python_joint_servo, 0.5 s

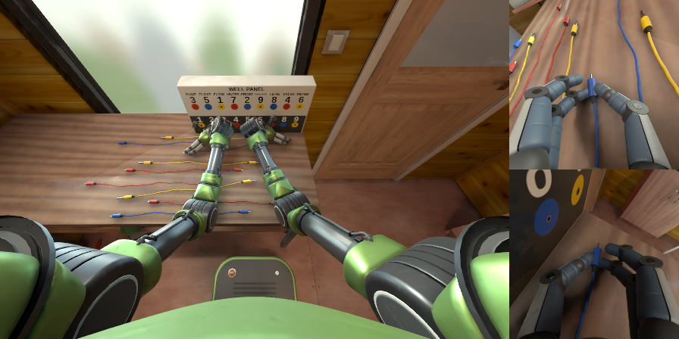R joints -24 34 74 -39 -78 147, 700 -148 17, 13 -83 -55, -84 -38 38, 10, tips 0 -8 145, 12 24 147, -12 13 147. L joints -10 29 83 -44 -88 153, 632 308 17, -23 81 -54, 92 1 -38, 10, tips 0 8 145, 12 -24 146, -12 -13 147. Torso joints 445. Base. Head 0 56. Camera 104 0 638, 55 0 -83, 0 -100 0
right.servo_j([-0.411, 0.594, 1.290, -0.679, -1.362, 2.574])
right.gripper.move(0.010)
right.move_thumb(0.000, -0.008, 0.145)
right.move_index(0.012, 0.024, 0.147)
right.move_middle(-0.012, 0.013, 0.147)
left.servo_j([-0.173, 0.498, 1.448, -0.760, -1.531, 2.667])
left.gripper.move(0.010)
left.move_thumb(0.000, 0.008, 0.145)
left.move_index(0.012, -0.024, 0.146)
left.move_middle(-0.012, -0.013, 0.147)
torso.move(0.445)
base.move(0.000, 0.000, 0.000)
head.move(0.001, 0.981)

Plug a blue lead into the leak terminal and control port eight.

right.servo_j([-0.414, 0.577, 1.359, -0.659, -1.387, 2.520])
right.gripper.move(0.000)
right.move_thumb(0.000, 0.001, 0.141)
right.move_middle(-0.012, -0.007, 0.138)
left.servo_j([-0.174, 0.479, 1.513, -0.746, -1.545, 2.616])
left.gripper.move(0.000)
left.move_thumb(0.000, -0.002, 0.140)
left.move_middle(-0.012, 0.006, 0.140)
